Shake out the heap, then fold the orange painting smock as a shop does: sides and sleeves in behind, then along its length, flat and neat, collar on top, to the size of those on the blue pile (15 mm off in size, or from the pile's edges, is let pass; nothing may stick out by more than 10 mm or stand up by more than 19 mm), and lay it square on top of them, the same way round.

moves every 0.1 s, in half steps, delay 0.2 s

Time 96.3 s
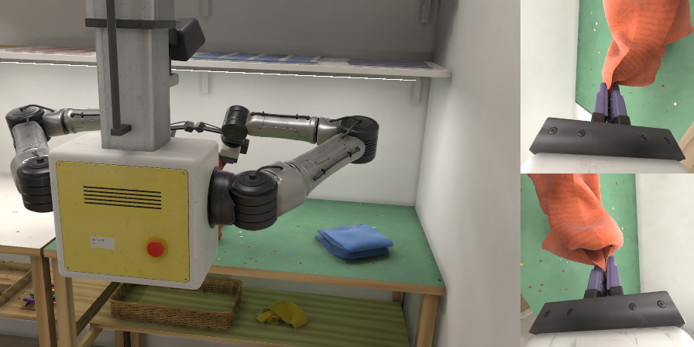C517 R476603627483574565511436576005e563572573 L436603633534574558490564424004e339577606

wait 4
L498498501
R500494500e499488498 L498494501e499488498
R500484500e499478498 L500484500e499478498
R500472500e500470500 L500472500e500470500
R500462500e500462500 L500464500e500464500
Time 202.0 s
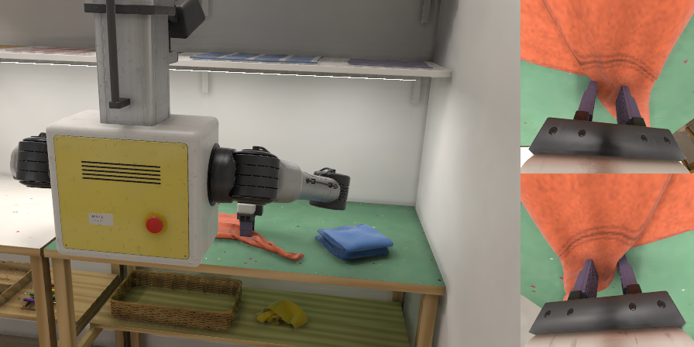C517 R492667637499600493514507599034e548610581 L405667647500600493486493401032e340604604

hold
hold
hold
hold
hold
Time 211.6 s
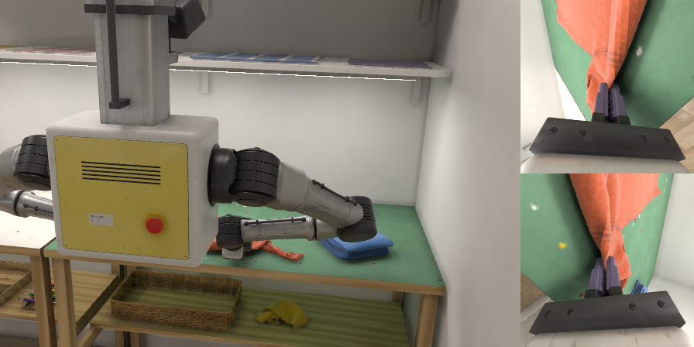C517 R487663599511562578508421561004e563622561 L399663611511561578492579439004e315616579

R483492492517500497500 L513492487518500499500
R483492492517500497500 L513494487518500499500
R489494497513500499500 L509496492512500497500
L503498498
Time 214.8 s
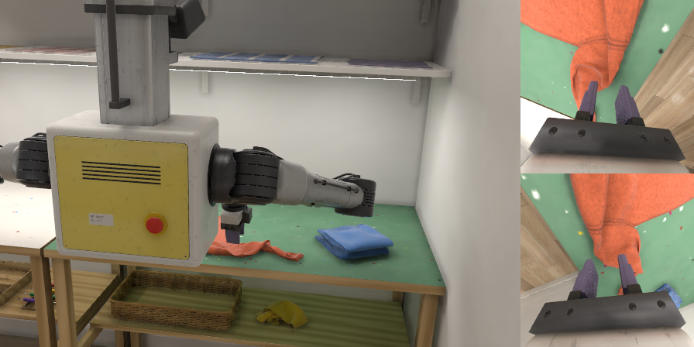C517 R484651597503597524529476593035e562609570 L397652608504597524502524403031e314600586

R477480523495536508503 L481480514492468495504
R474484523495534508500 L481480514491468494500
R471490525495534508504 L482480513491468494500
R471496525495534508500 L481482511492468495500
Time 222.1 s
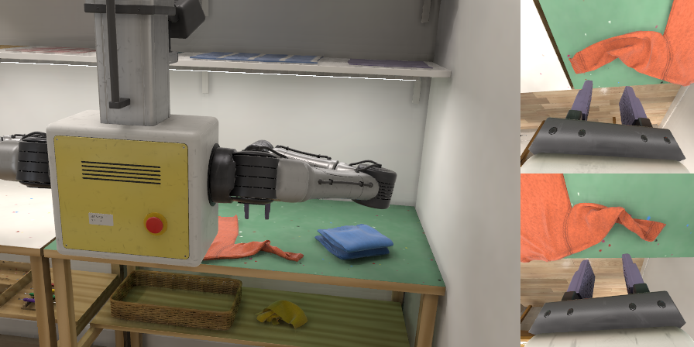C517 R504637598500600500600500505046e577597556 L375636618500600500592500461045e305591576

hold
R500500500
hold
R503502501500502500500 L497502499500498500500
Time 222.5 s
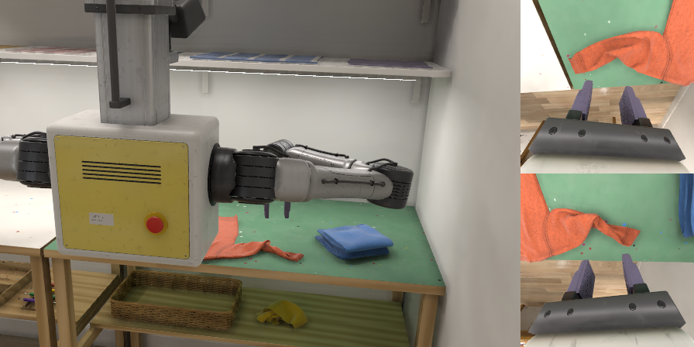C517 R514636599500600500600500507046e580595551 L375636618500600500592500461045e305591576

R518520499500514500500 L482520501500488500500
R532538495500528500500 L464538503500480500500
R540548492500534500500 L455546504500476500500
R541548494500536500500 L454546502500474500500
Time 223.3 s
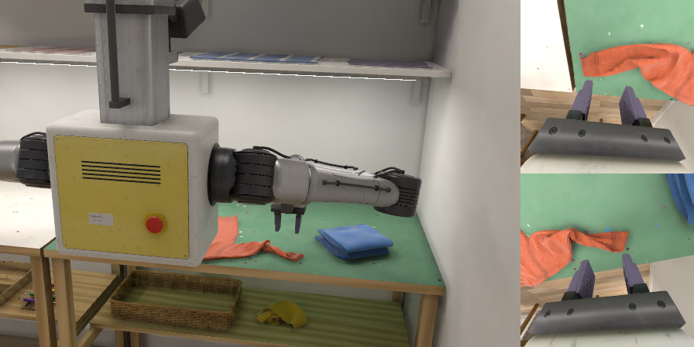C517 R524648598500600500597500477046e583598542 L364648619500600500598500482045e300592569

R526526496500520500500 L473528502500484500500
hold
R501500502
hold
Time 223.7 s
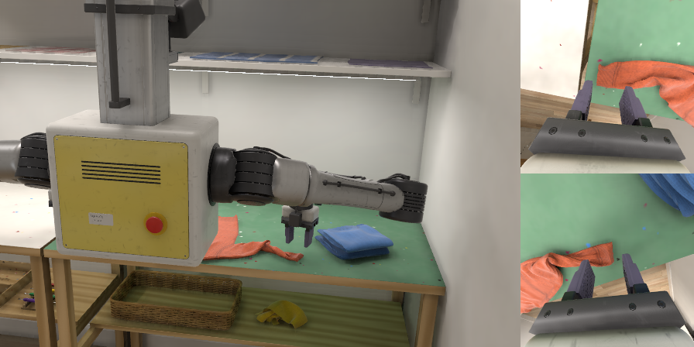C517 R531656597500600500590500457046e585600536 L355656620500600500600500498045e298593565

R497504499 L500504500
R496526498500504500500 L500526500
R493548497500506500500 L500548500
R494552494500506500500 L499550498e505508509
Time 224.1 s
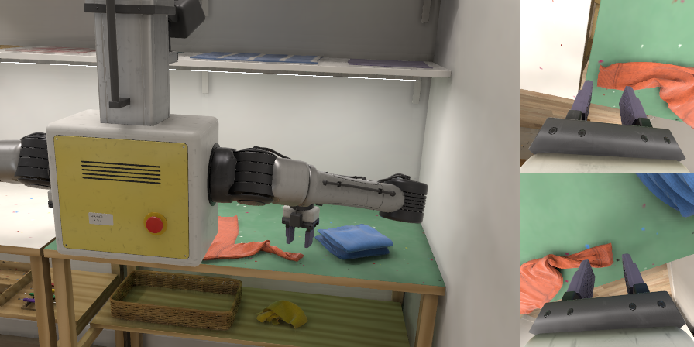C517 R531657597500600500590500456046e585600536 L355656620500600500600500498045e298593565

R495540496500506500500 L500540500e504506507
R497526499 L501524502
R500514500 L500516500
hold
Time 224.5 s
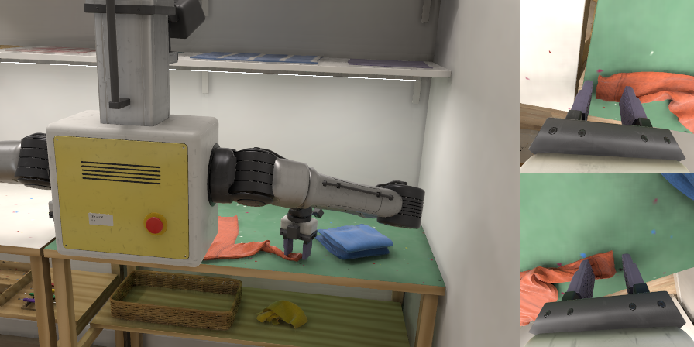C517 R530666596500600500588500452046e584604537 L355666620500600500600500498045e299595566

R499506498 L500504500
L500504500
R502506499499500498493 L500504500500500500494
hold
hold
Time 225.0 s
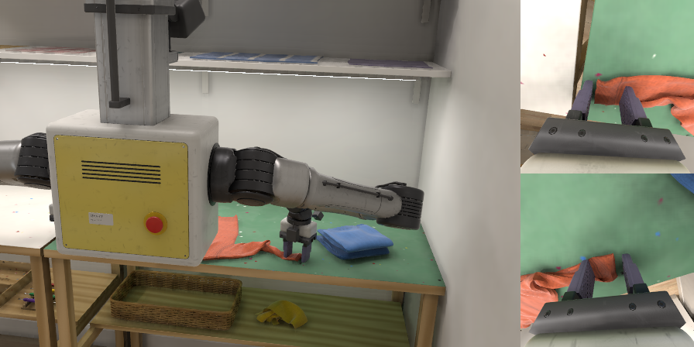C517 R530667596499600500588501452046e584604537 L355667620500600500600500498045e300596566

hold
R502506496
hold
R502506496501500497493 L497504499501498502490
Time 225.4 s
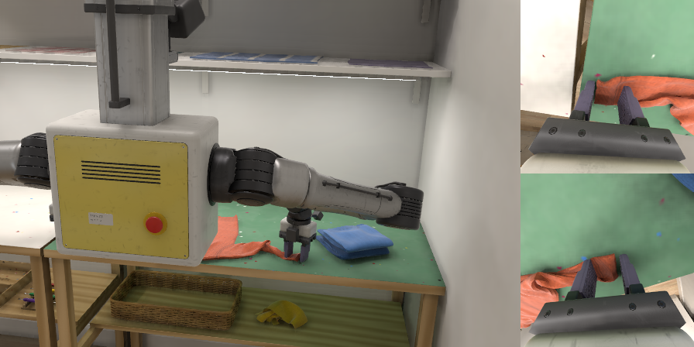C517 R530667596499600500588501452039e584604537 L356668620501600500600499498039e300596566

L497504499501498502490
R502506496499500498497
L496504498499500503503
R502506496498500497493 L496504498499500503494
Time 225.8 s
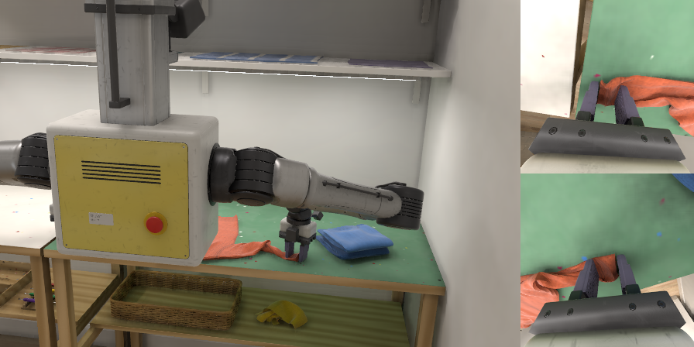C517 R529667596499600501588501452033e584604537 L356667620501600500600499498029e300596566

hold
R504506495 L498504497500500500490
L498504497500500500490
L498504497499500503490
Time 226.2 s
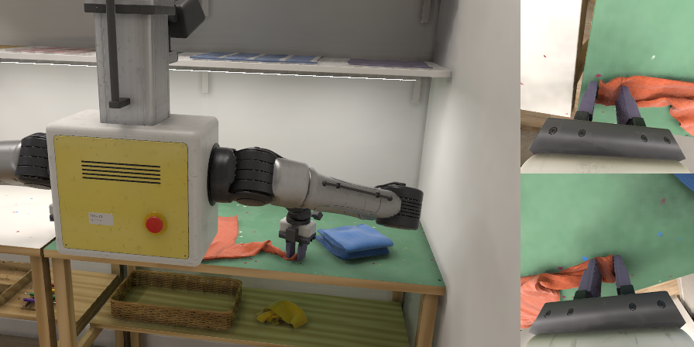C517 R529667597499600501588501452023e584604537 L356667620501600500600499498032e300596566

L498504497499500503500
hold
hold
R504506495499500498492 L498504497498500501493
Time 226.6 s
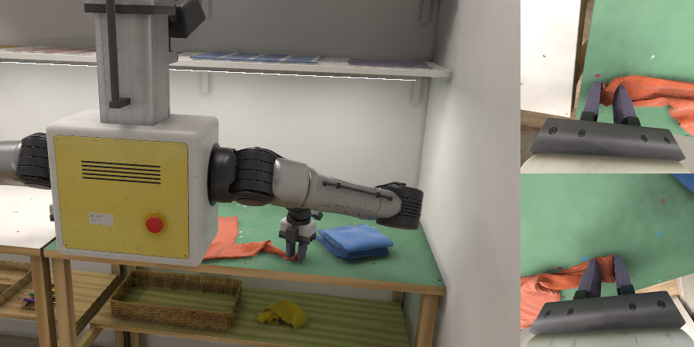C517 R529667597499600500588501452024e584604537 L356667620501600500600499498023e300596566

hold
hold
hold
R504506495499500498494 L496504498501500502493
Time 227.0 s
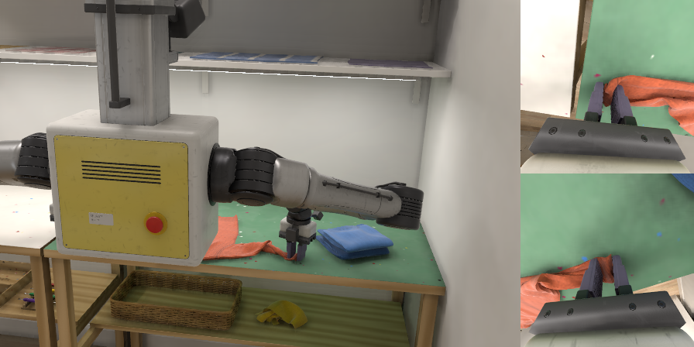C517 R529667597499600501588501452016e584604537 L356667620501600500600499498016e300596566

hold
hold
hold
R504506495498500497495 L498504497498498501497
hold
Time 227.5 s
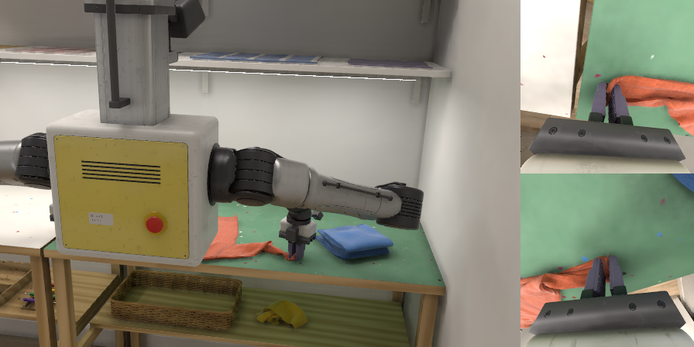C517 R529667597499600501588501452011e584604537 L356667621501600501600499498009e300596566

R504506495499500498500
R504506495499500498503
R504506495499500498495
hold
hold
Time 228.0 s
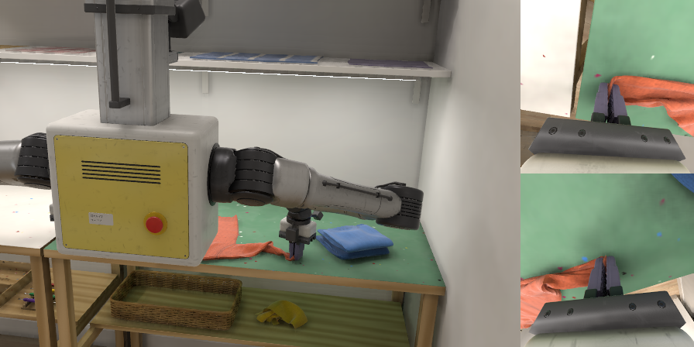C517 R529667597499600500588501452004e584604537 L356667621501600500600499499005e300596566

hold
hold
hold
hold
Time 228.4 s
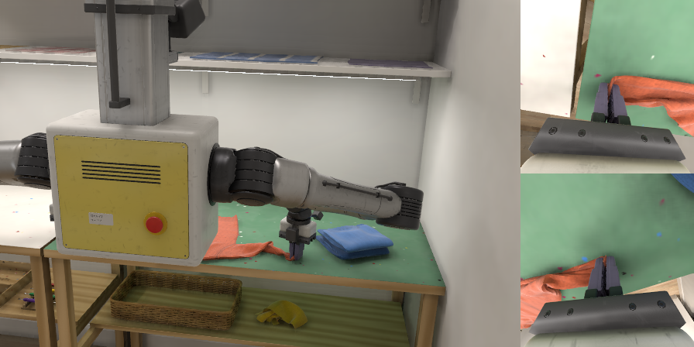C517 R529667597499600500588501452004e584604537 L356667621501600500600499499005e300596566

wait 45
R498476501499486498500 L507474503501510502500
R494448509499472498500 L514446508501520502500
R495440522500468500500e499474522 L519440519500524500500
R497456530500468500500 L515456528498524501500
R502472538500466500500 L511472538500524500500
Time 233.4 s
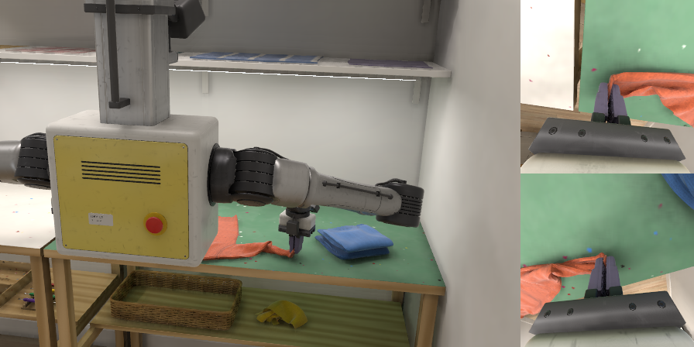C517 R529659598500600500594500466004e584601539 L358659622500600500599500487004e300594568

R505486544500466500500 L510486543500524500500
R508494551500466500500 L507494550500524500500
R510496555502466499500 L508496556500524500500
R509502550500466500500 L508502551500524500500
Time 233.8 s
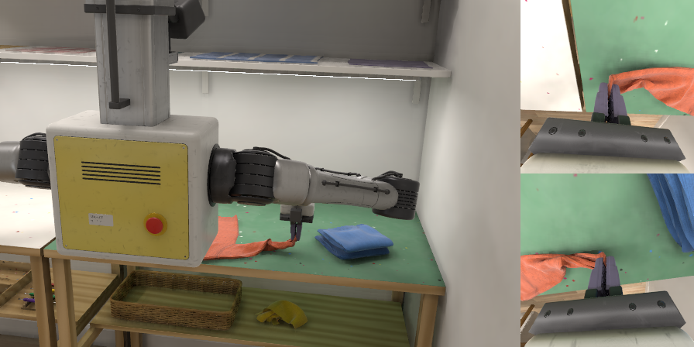C517 R529655606500600500599500486004e583600544 L360655630500600500596500472004e303595572

R507506543500468500500 L507508543500524500500
R504514537500468500500 L507514535500522500500e521502527
R503520536502466499500 L509518534501522502500
R502524534502466499500 L509524534503524501500
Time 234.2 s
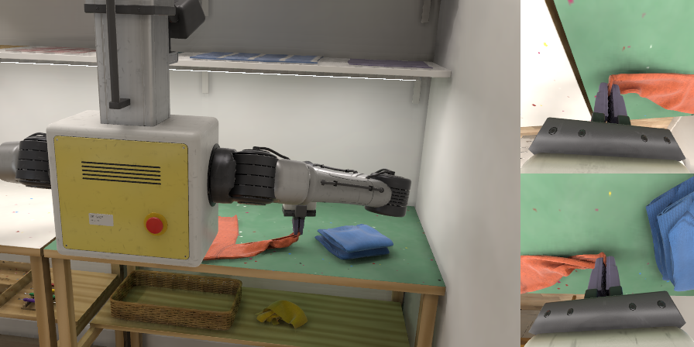C517 R531656617500600500599500514004e579601551 L362656641500600499589499454004e309597580

R500526528500468500500 L509528527502522499500
R500518516500480500500 L507520515500514500500
R500508504
hold
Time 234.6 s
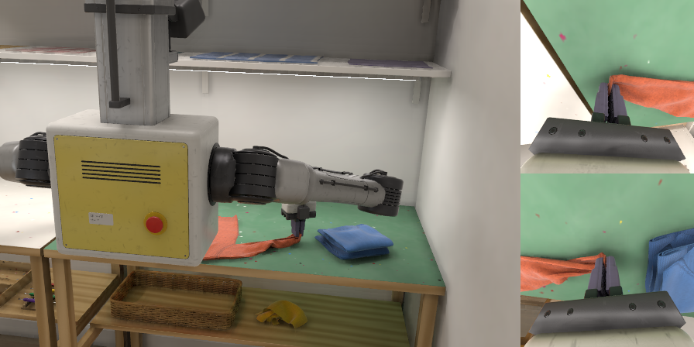C517 R531661623500600500594500533004e576603555 L363661646500600500582500442004e312598584

hold
L520480498500496500500
L542460496500490500500
L555450495500488500500
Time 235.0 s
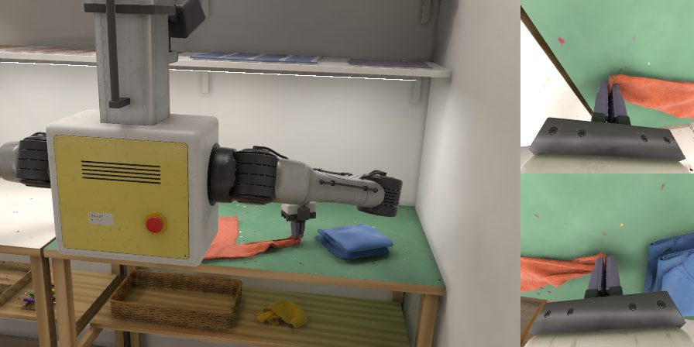C517 R532661623500600500594500534004e576603555 L364661646500600500581500442004e313599585

L556452492500488500500
L556450492500488500500
L559448493500486500500
L561446493500486500500
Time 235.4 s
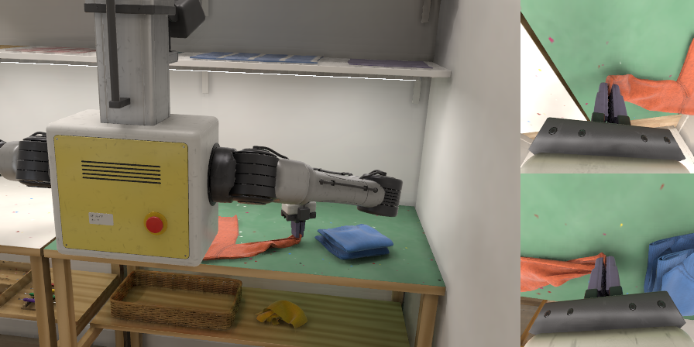C517 R532661623500600500594500534004e576603555 L376649645500600500587500450004e317597589

L563446492500486500500
L565444491499486498500e535478535
L565444491500486500500
L568444492500484500500
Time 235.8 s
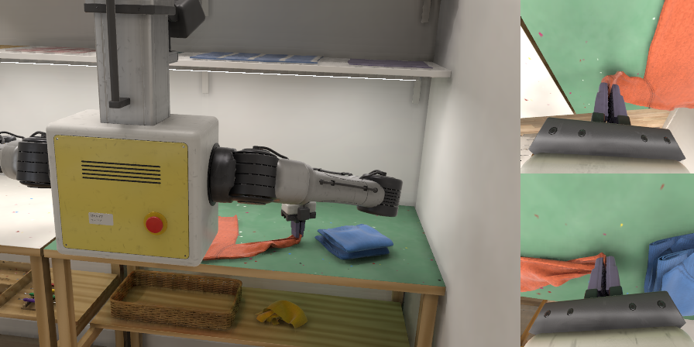C517 R532661623500600500594500534004e576603555 L388639643500600500591500458004e321595594

L569444491500484500500
L571446490499484498500
L571450490500484500500
L572456491500484500500
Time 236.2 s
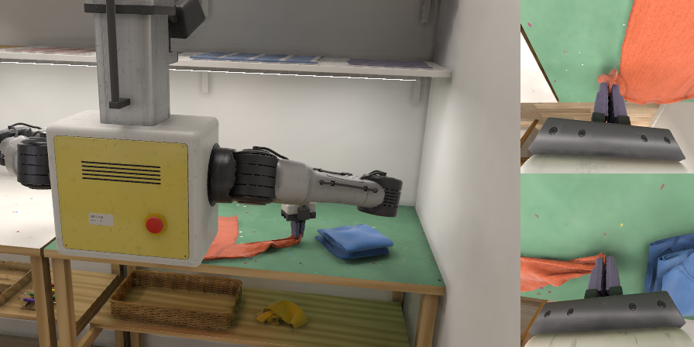C517 R532661623500600500594500534004e576603555 L403627641500600501595500469004e330591601

L574460490500484500500
L574470490499484498500
L574482490499484498500
L574496490500484500500e558492523
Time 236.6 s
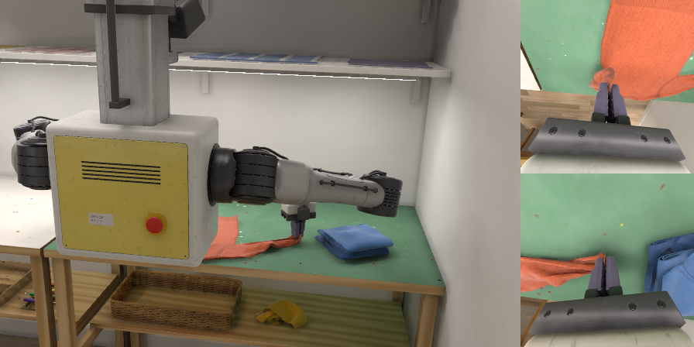C517 R532661623500600500594500534004e576603555 L418618639500600500598500480004e342587609

L574508490500482500500
L574522490500482500500
L574534490500484500500
R500500500 L573542489500484500500
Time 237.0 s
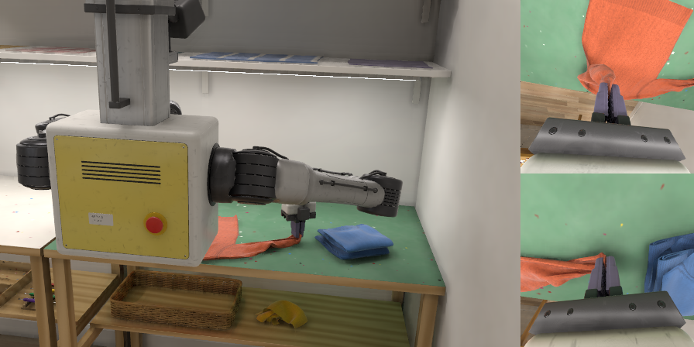C517 R532661623500600500594500534004e576603555 L435619637500600500600500494004e358587615

L571548490500484500500
L571550490502484499500
L569552491502484499500
L568554492500484500500
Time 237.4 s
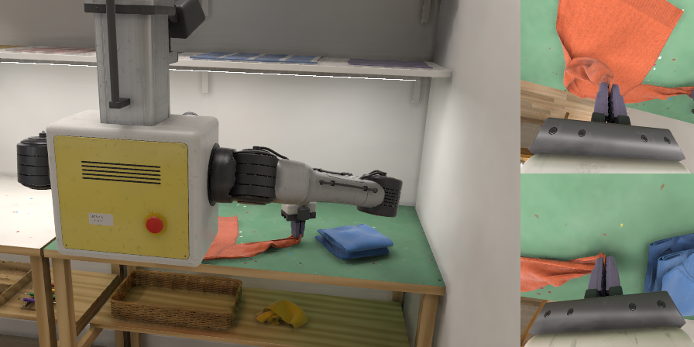C517 R532661623500600500594500534004e576603555 L449627635500600500600500505004e369591616

L568554492499486498500e562524498
L565554491502486499500
L562552490502486499500
L562552490500486500500
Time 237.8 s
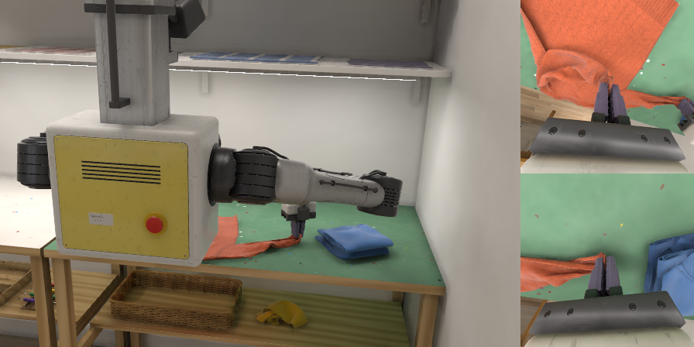C517 R532661623500600500594500534004e576603555 L465640633500600500599500517004e385598616

L560550491500486500500
L559550493500486500500
L554548493502488499500
L553546491502488499500
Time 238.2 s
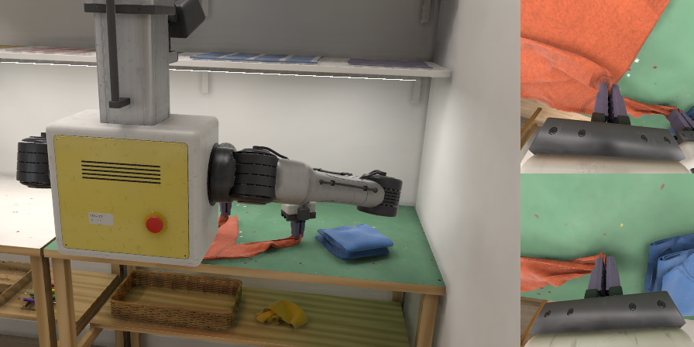C517 R532661623500600500594500534004e576603555 L476649631499600500597501526004e395602614

L547542493502488499500
L530526496
hold
L499500503
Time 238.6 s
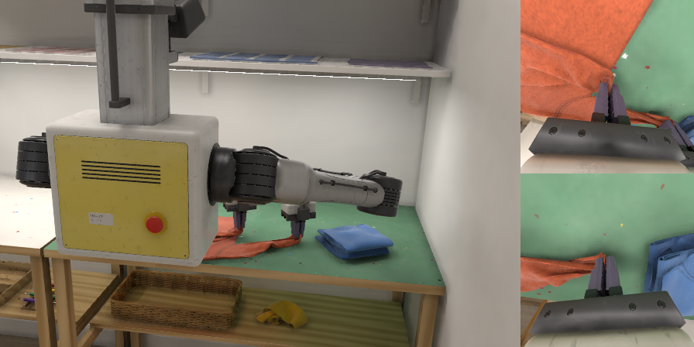C517 R532661623500600500594500534004e576603555 L487659629500600500594500534004e408608609

hold
hold
L503496486500508500500
L502492473500518500500e496492505
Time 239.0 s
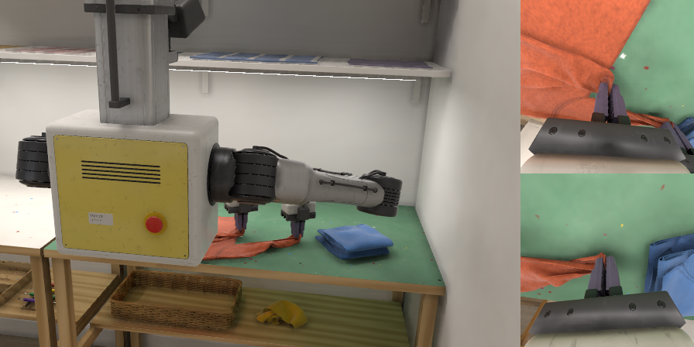C517 R531661623500600500594500534004e576603555 L487659630500600501594500534004e408608609

L501490467500522500500
L499492468500522500500
L500496465498522501500
L500498465498522501500
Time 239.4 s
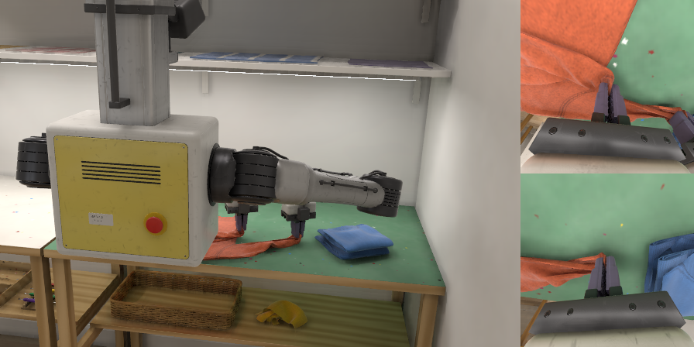C517 R531661623500600500594500534004e576603555 L487657624500600501598500520004e407607610

L497498464500522500500
L495500465500522500500
L493502465500522500500
L494502464500522500500
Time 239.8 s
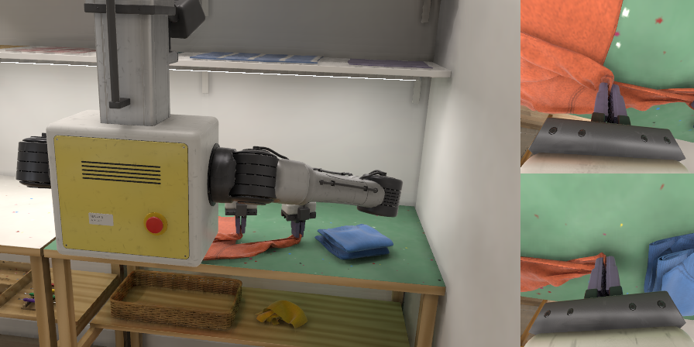C517 R532661623500600500594500534004e576603555 L487657617500600501600500506004e406607610

L494500464498522501500
L494502464498524501500
L494504464500524500500
L493504465499520498500e495496503
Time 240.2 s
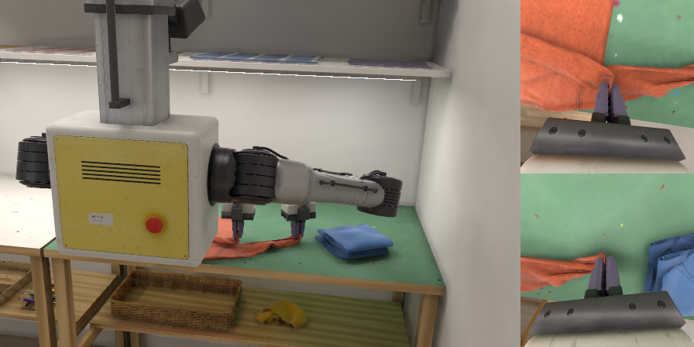C517 R532661623500600500594500534004e576603555 L486657609500600500599500490004e405608610

L495502477500512500500e497496502
L499500494500504500500
hold
hold
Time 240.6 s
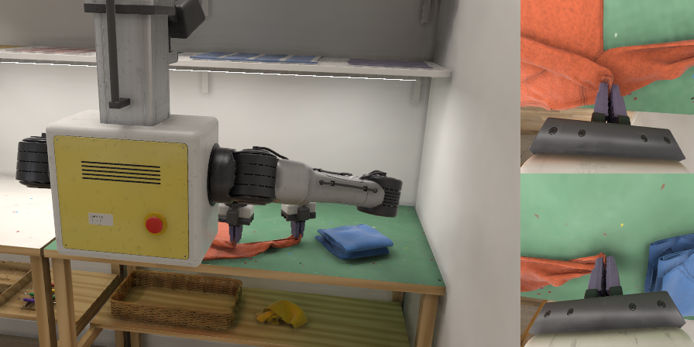C517 R531661623500600500594500534004e576603555 L485658604500600501597500478004e403608611

hold
L493500488500510500500
L485498476500520500500
L482498471500524500500
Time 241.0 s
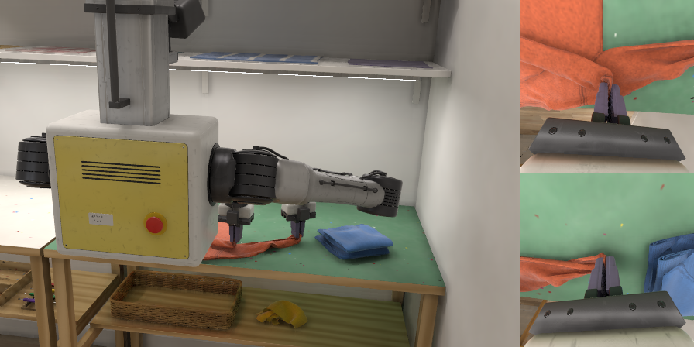C517 R532661623500600500594500534004e576603555 L485658603500600500597500477004e403608611

L482498471500524500500
L481500472498524501500
L481500472498524501500
L479500473500524500500
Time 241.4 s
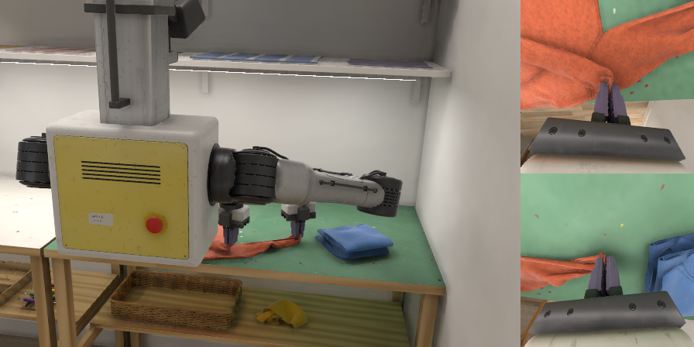C517 R532661623500600500594500534004e576603555 L480658597500600500591500459004e400608611

L479500473500524500500
L477500474500524500500
L477500477500524500500
L475500478500524500500
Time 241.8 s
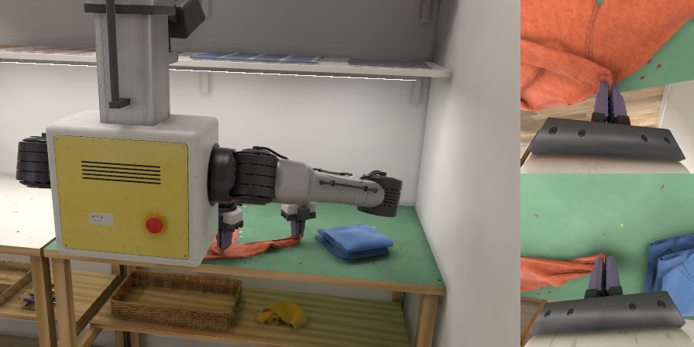C517 R531661623500600500594500534004e576603555 L476658592500600500584500445004e398608612

L474502476500522500500
L473502474500522500500
L473502479498522501500e484492505
L483502487498516501500
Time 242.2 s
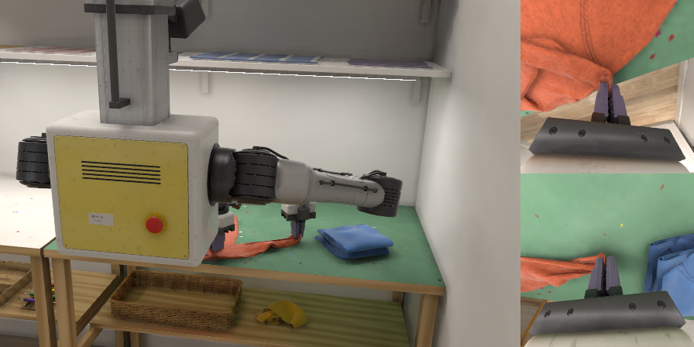C517 R532661623500600500594500534004e576603555 L470658586501600500572500430004e393608613

hold
hold
hold
hold
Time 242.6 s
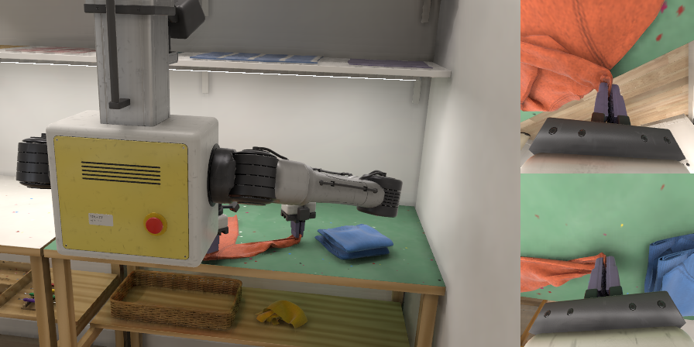C517 R531661623500600500594500534004e576603555 L468658584500600500567500425004e392607613

L490498492500506500500
L481496484500514500500
L474498481500520500500
L474498481500520500500
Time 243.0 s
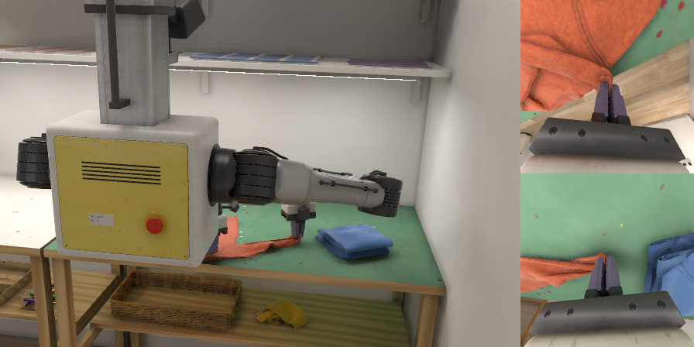C517 R532661623500600500594500534004e576603555 L467658583500600500565500424004e391607613

L475498482500520500500
L475498485500518500500
L473498486500518500500
L471498487500520500500
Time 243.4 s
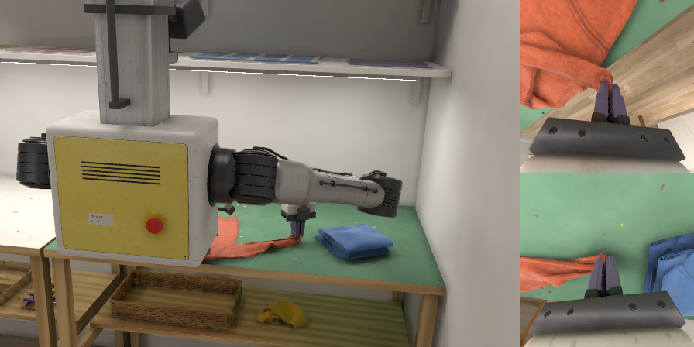C517 R532661623500600500594500534004e576603555 L461657579500600500551500414004e387606614

L469500488501520502500
L470500490501518502500
L471500492500518500500
L470500493498518501500
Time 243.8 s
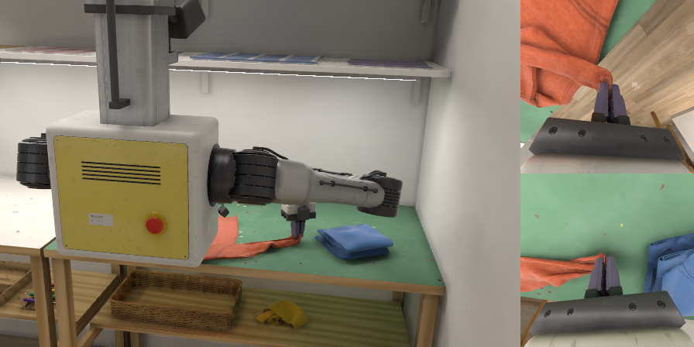C517 R531661623500600500594500534004e576603555 L454657576500600501539500408004e383605614

L468500494498520501500
L471500494500518500500
L481500495500512500500
hold
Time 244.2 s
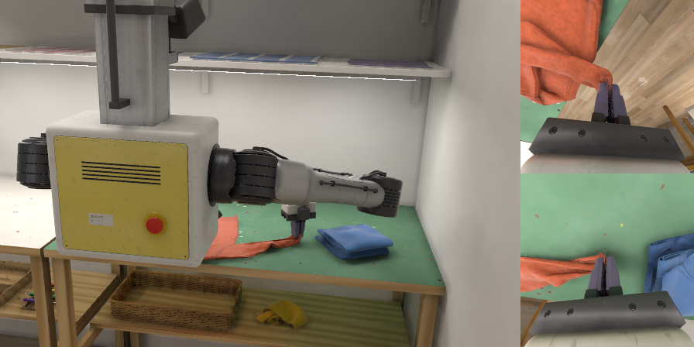C517 R531661623500600500594500534004e576603555 L448657575500600500526500403004e377604615

hold
hold
hold
hold
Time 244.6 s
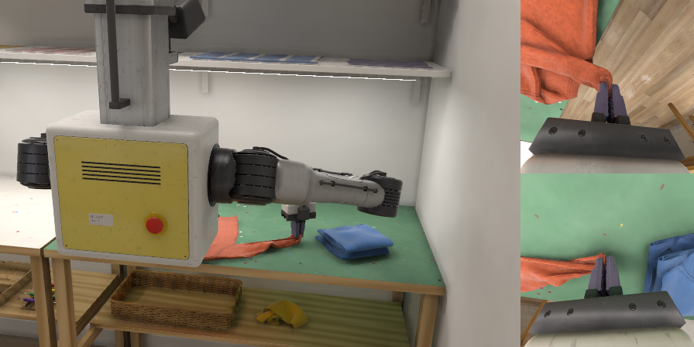C517 R532661623500600500594500534004e576603555 L447657575500600500524500403004e376604615

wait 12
L521496511501486497500
L541494522500472496500
L550494528499466494500
L547496528499466494500
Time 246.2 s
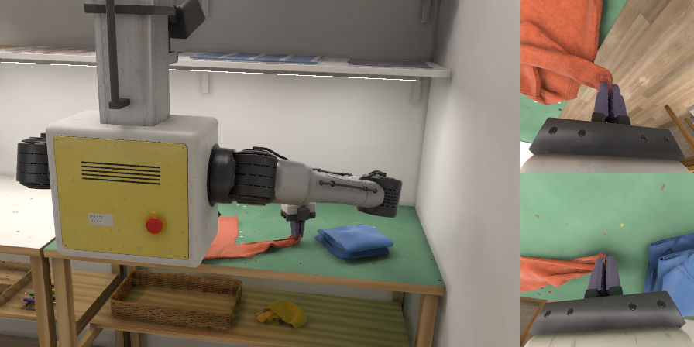C517 R531661623500600500594500534004e576603555 L451657577501600500534499406004e378604615

L545496529500466493500
L543496528499466494500
L544498530499466494500e521502499
L540500532499466494500
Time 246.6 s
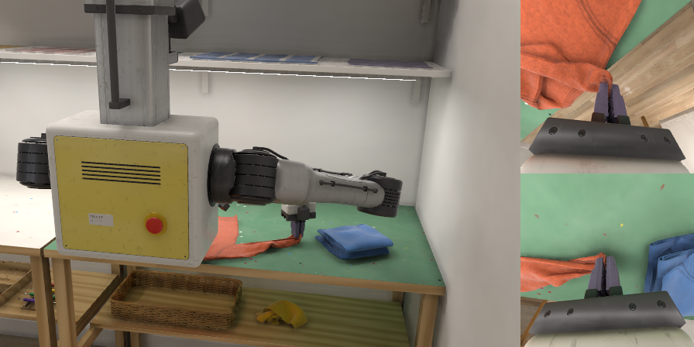C517 R531661623500600500594500534004e576603555 L461656583506600500556497417004e383606614

L539498533499466494500
L536498532497466495500
L534500533497466495500
L535500535498466492500
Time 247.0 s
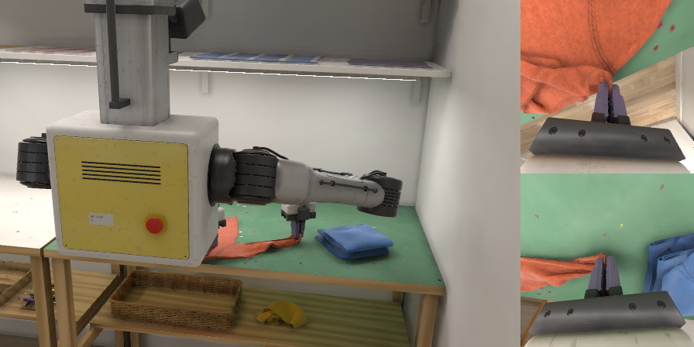C517 R532661623500600500594500534004e576603555 L468656589509600500573493432004e386607614

L533500536498466492500
L532500537496468493500
L530500538494468494500
L530498538496466493500
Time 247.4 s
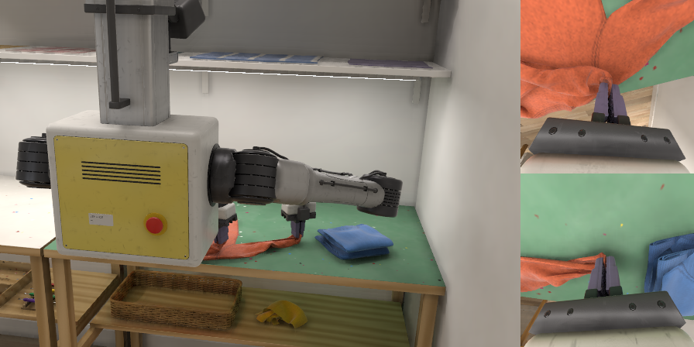C517 R532661623500600500594500534004e576603555 L476656596514599500587488452004e389609613

L527500537496466493500
L523500538494466494500
L520500537494466494500
L520500537494466494500
